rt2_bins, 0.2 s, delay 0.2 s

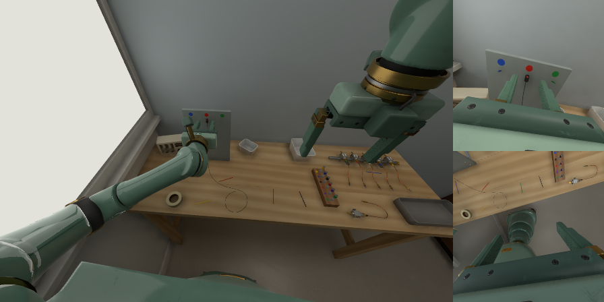R 345 -175 408, 0 0 -100, 0 -100 0, 110. L 574 147 268, 99 5 -14, 5 -100 0, 44. Camera 129 10 622, 67 9 -74, 13 -99 0

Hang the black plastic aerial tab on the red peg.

0 128 128 128 128 128 128 0 112 115 136 128 128 129 51
